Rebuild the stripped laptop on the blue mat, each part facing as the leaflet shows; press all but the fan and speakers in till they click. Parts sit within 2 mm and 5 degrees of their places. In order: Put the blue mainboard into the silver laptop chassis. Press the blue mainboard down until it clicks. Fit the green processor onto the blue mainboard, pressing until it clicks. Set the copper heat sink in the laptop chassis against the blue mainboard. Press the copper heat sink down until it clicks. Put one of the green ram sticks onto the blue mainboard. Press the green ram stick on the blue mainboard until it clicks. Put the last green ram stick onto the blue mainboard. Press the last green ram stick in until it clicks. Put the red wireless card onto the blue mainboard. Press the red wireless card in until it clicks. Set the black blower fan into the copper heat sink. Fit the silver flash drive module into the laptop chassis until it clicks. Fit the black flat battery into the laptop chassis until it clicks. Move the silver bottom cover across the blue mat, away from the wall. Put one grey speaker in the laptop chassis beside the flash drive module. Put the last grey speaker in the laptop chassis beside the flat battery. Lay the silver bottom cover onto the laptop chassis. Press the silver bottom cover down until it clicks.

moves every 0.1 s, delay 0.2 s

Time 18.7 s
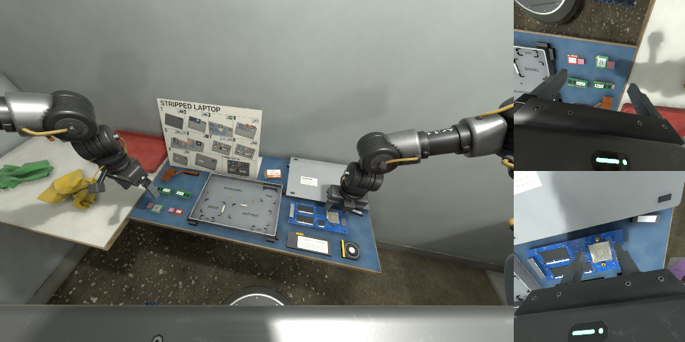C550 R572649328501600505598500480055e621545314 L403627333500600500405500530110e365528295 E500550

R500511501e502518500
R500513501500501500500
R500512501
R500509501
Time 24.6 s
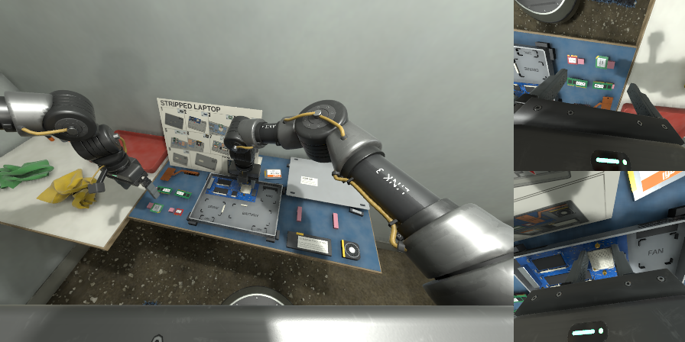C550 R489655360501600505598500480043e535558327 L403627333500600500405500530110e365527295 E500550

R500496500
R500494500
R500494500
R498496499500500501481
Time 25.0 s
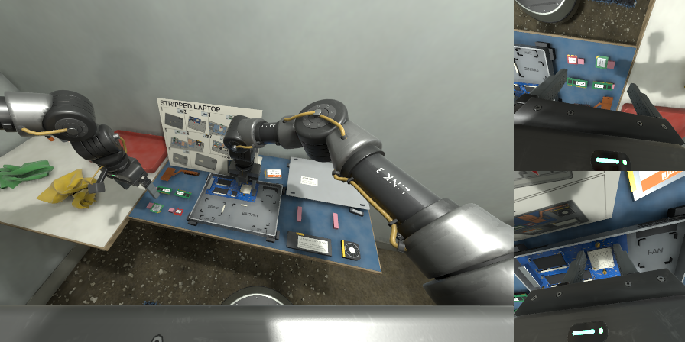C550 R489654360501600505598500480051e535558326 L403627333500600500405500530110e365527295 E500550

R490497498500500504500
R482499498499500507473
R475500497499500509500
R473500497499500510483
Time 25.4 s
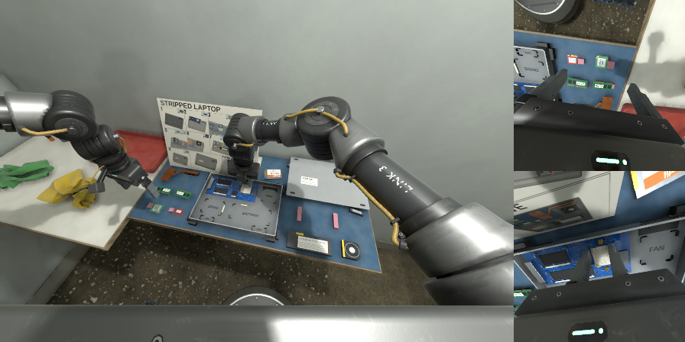C550 R487653359498600505598503480025e536557327 L403627333500600500405500530110e365527295 E500550

R477499497500500508500
R484499499500500506500
R492502499
R497504500
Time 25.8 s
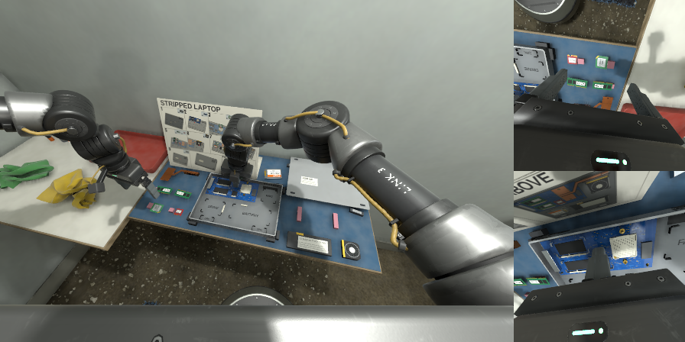C550 R478653358486599504597514480000e536559327 L403627333500600500405500530110e365527295 E500550

R500507500
R500509500
R500510500
R500509500
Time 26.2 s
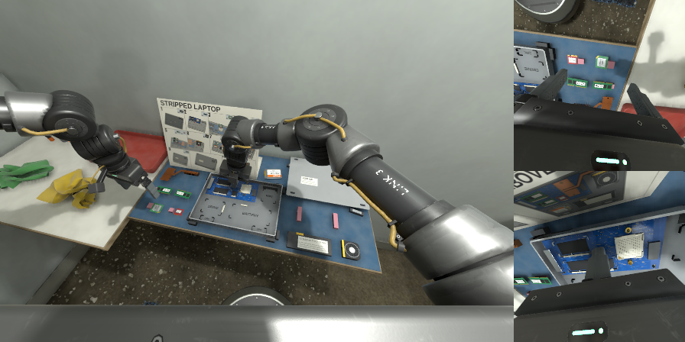C550 R476655358485599504597516480000e535560326 L403627333500600500405500530110e365527295 E500550

R500511500
R501512500
R501512500
R501512500499500500500
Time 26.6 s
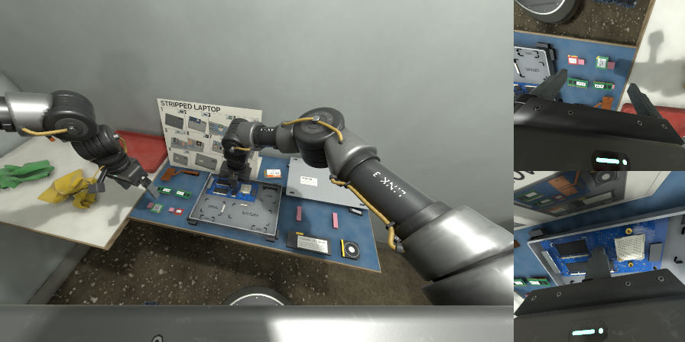C550 R476656359484599504597516480000e534562327 L403627334500600500405500530110e365528296 E500550

hold
hold
R500506500
R501500500 L499501502500501500493
R500492500 L495504497500506500500e494506495
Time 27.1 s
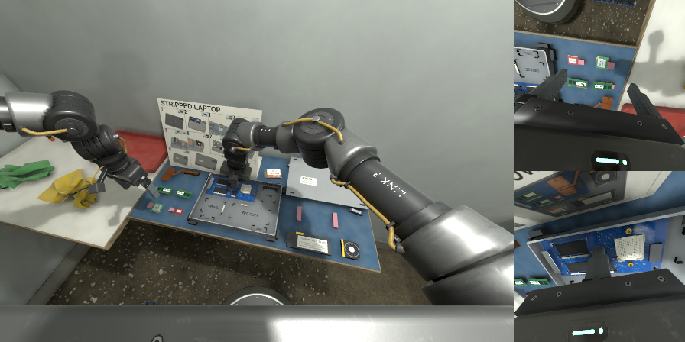C550 R476656359484599504597516480000e534562327 L403627334500600500405500530110e365528296 E500550

R501484499 L490507490500514500473e487513489
R504474497501498500500 L480512478500527500500e477524478
R509469494501494500510 L471518469500539500471e471527468
R521475488502487498509e527472509 L463524463500547500500e467531458
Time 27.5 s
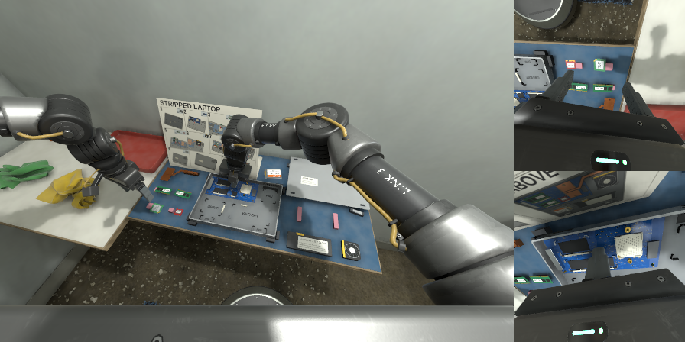C550 R476652358484599503597516480000e535560326 L400628330500600500409500542083e363530293 E500550

R533486481502479497518e535476509 L461526462500551501471
R548495474503470496500e546477509 L462525462500551501500
R557497470503465496520 L466522465500547500487e479522455
R562497467503462496500 L475516473500535500500e484520462
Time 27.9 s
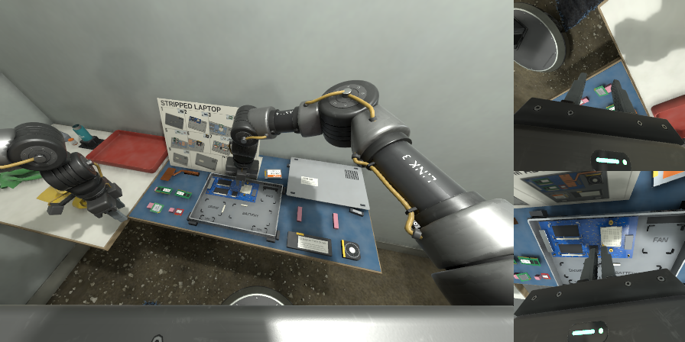C550 R486644353486599503599514501012e546550330 L387638316500600500453500588040e352541278 E500550

R561497466503462496509 L483511482500523500500
R560498466503462496500 L492504492500512501500
R560498467502462495510
R561499467501461495500 L501500500
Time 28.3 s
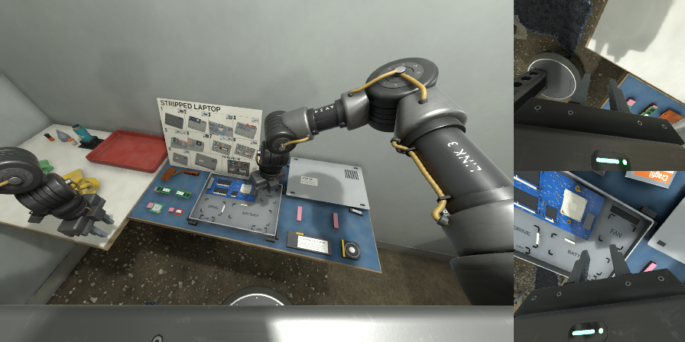C550 R509642340490599503586507550037e566542332 L377644307500600500495500600033e345548264 E500550

R561498467501461495510
R561498466500462496500
R560497466500462496508e550499486
R556498468500464496500
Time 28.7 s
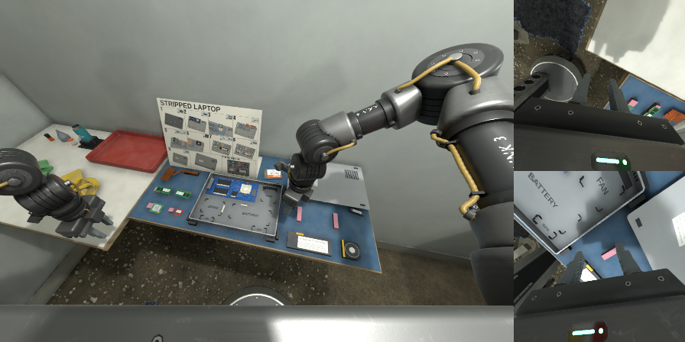C550 R533641327495600502549501587057e583536329 L377644306500600499496501600033e345548263 E500550

R550499472500468497500e546506483
R537499480499477497500e533505487
R524499486499485498500e523504490
R510499494500493499500e508500496
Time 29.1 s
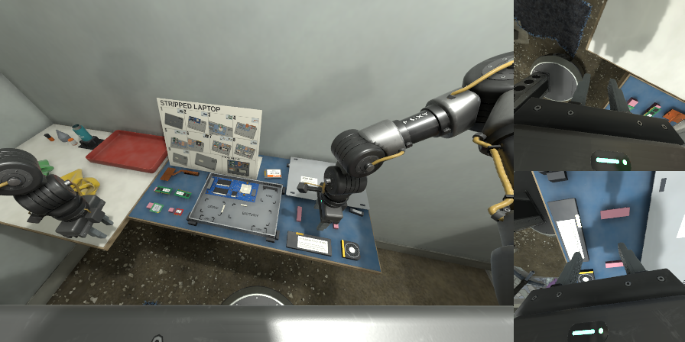C550 R554640315498600501505499600066e602535323 L377644306499600499496501600033e345548263 E500550

R504501498500497499503
hold
hold
hold
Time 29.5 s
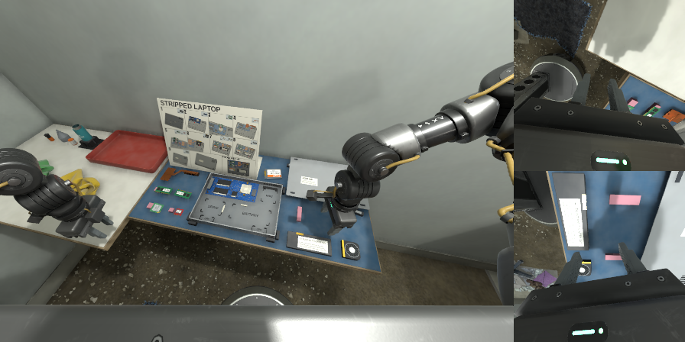C550 R558640313500600501495499600069e609536321 L377644306500600500496500600033e345548263 E500550

hold
hold
B500500499
B500500489
B500500472
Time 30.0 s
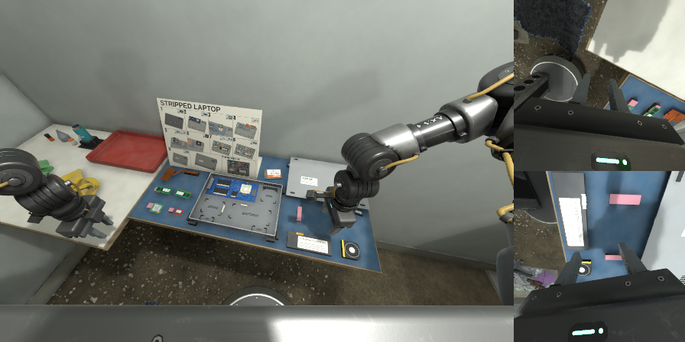C550 R558640313500600500495500600069e608537321 L377644306499600500496500600033e345548263 E500550

R501500499 L501499501 B500500453
L502499502 B500500441
R503501500 B500500437
R502500500 B500500442
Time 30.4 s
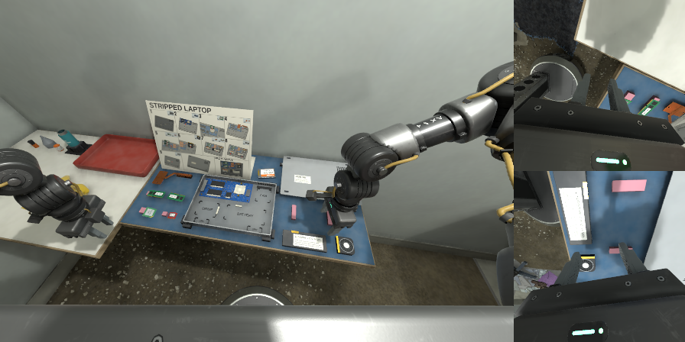C550 R559640313500600500495500600069e609537321 L377644307500600500496500600033e345548263 E500550

L500500499 B500500454
B500500472
R498500500 L499500498
L498501498
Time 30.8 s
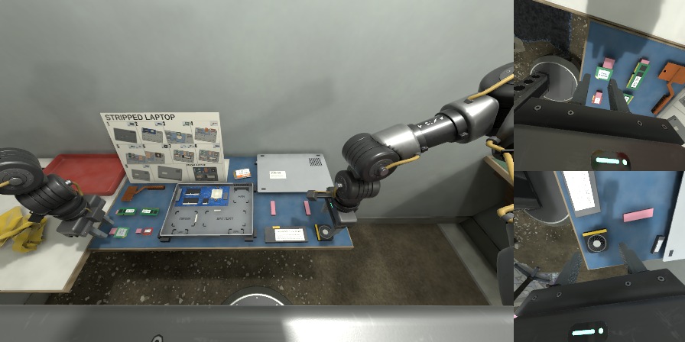C550 R559640313500600500495500600069e608537320 L377644307499600499496501600033e344548263 E500550

R498500500
hold
hold
R501500500
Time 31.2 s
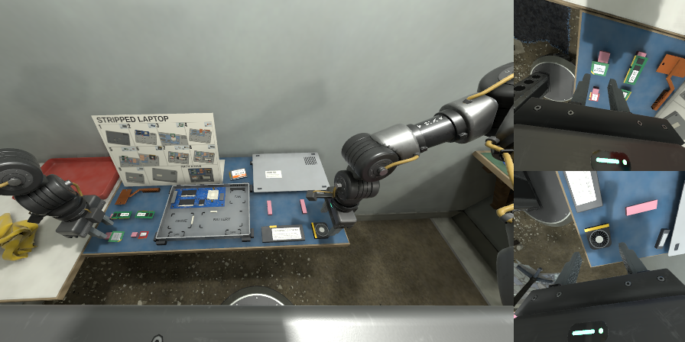C550 R558640313500600500495500600069e609537321 L377644306500600499496501600033e345548263 E500550

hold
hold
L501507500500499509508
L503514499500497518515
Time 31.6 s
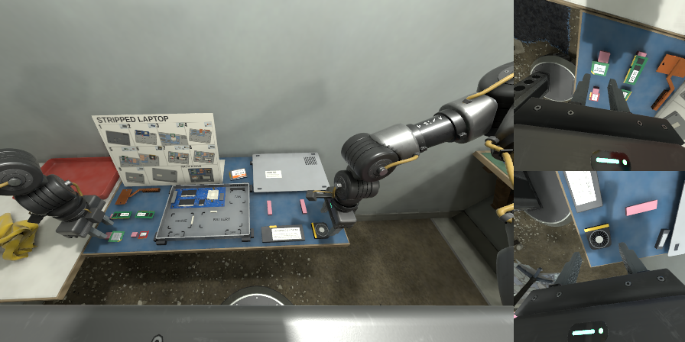C550 R558640313500600500495500600069e608537321 L377644306499600499496500600033e345548263 E500550

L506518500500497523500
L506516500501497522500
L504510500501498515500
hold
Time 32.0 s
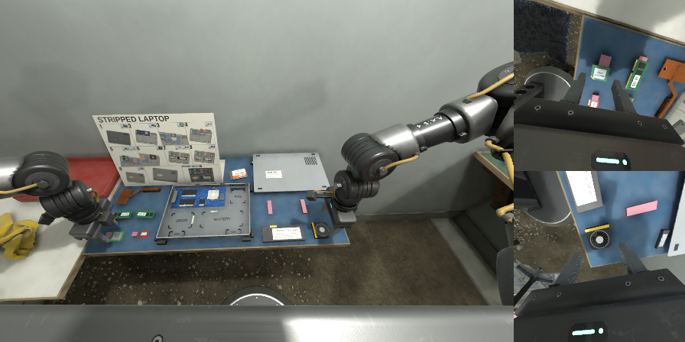C550 R558640313500600500495500600069e608537321 L378649306480598499493500600048e350549277 E500550

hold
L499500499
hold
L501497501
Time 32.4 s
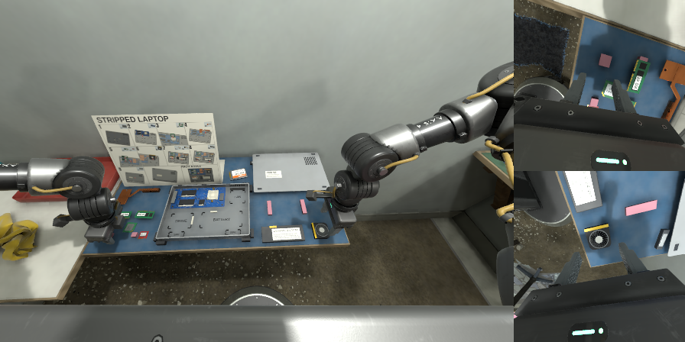C550 R558640313500600500495500600069e608537321 L378651306468595499492498600048e356550288 E500550

L503491500
L504486500
L505485500
L504487501500501499500
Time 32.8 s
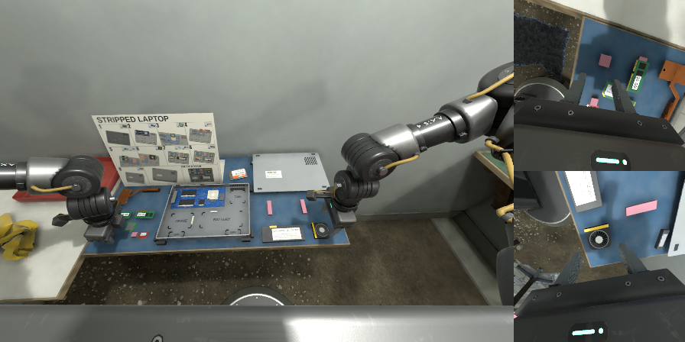C550 R558640313500600500495500600069e608537320 L379650306468595499492498600048e356549288 E500550

L503490503500502497500
L504495510498504489487
L508500522497509478500e481497467
L508506526499511474485e482504466
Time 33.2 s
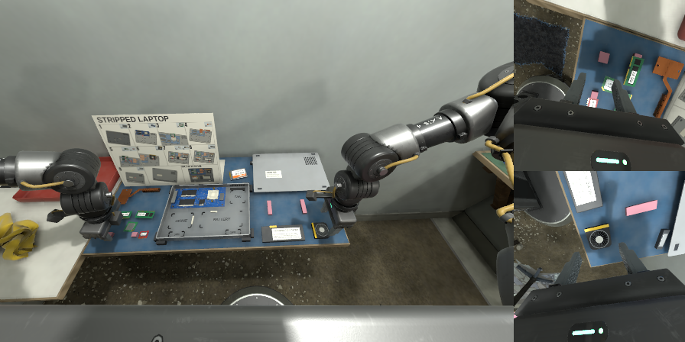C550 R558640313500600500495500600069e608537321 L380645307469595500493498600048e355547287 E500550

L505514520501509481500e489512479
L503518510501505490500e494516490
L502517504500502496500
L501511501
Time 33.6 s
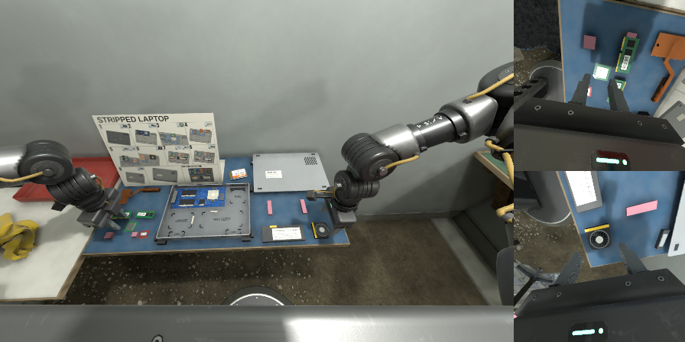C550 R558640313500600500495500600069e608537321 L383647315497600500505500600033e350548276 E500550

L501505500
hold
hold
L500500500
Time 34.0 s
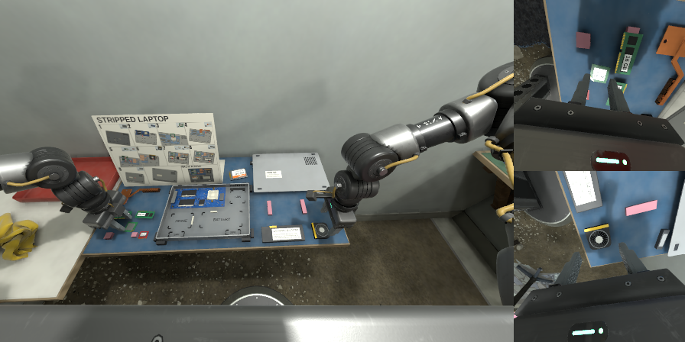C550 R558640313500600500495500600069e608537321 L383652316500600500506500600033e349551276 E500550

hold
L500502500
L500504500
L500509500500499500500
L500512500
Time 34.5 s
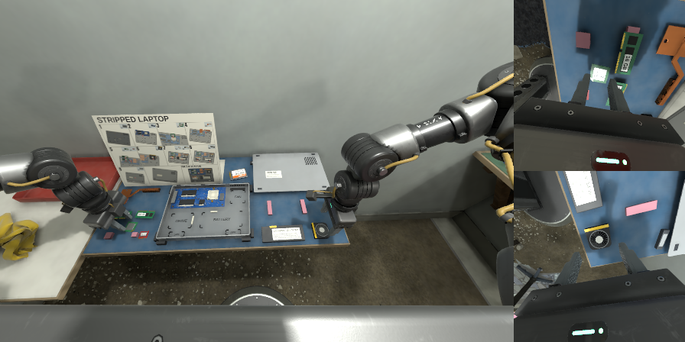C550 R558640313500600500495500600069e608537321 L383652316500600500506500600033e350551276 E500550

L500514499
L501513500
L500511500
L500507500
